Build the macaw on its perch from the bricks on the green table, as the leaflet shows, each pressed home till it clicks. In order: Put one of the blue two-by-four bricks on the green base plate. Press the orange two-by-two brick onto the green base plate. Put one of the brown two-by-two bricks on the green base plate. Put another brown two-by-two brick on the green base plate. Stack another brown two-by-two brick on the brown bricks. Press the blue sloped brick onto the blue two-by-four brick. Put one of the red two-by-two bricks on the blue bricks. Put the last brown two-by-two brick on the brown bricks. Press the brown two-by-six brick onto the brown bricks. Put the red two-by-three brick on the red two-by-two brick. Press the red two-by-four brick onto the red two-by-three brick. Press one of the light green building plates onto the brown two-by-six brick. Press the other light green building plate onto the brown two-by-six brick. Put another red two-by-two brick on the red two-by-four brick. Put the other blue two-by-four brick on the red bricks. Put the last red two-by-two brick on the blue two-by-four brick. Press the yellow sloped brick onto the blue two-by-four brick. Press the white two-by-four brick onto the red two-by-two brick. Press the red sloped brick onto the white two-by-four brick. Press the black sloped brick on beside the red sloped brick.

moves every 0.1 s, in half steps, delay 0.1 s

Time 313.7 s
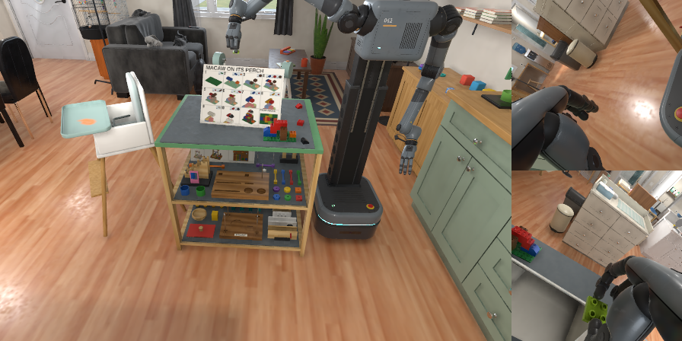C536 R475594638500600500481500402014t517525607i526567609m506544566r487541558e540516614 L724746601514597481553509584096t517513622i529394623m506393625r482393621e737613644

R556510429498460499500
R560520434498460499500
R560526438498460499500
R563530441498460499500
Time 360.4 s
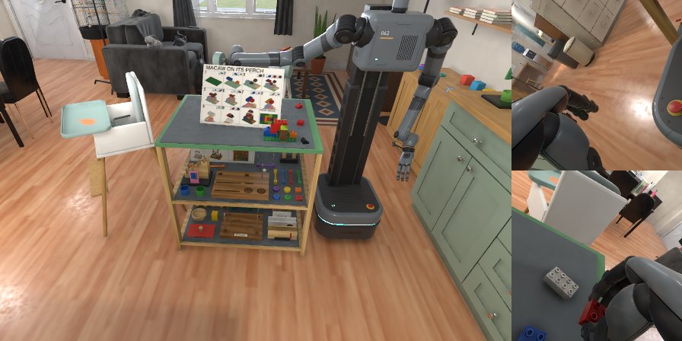C536 R448653677500600500406500535025t517525623i525567624m506567624r487542557e561603657 L724756602514597481553509584096t517513622i529394623m506393625r482393621e738624645

R498456499e500456500 L500458500e500458500
R500460500e500458500 L500460500e499460497
R500468500e499460497 L501468498e496466488
R500484500e499474494 L501484498e492480483
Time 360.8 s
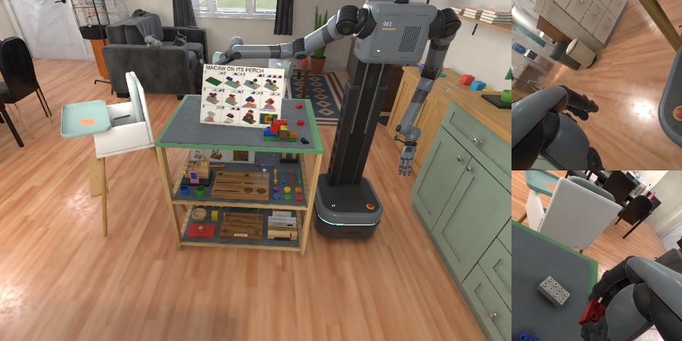C536 R448643677500600500407500535025t517525623i525567624m506567624r487542557e561593657 L724746602514597481553509584096t517513622i529394623m506393625r482393621e738614646

hold
hold
hold
hold
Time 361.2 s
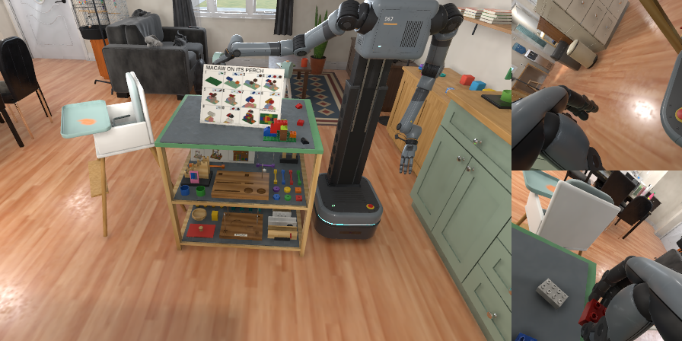C536 R448641677500600500407500535025t517525623i525567624m506567624r487542557e560590657 L724745601514597481553509584096t517513622i529394623m506393625r482393621e737612644

R509488494
R518478483
R532460471500498500500
R544444459500494500500
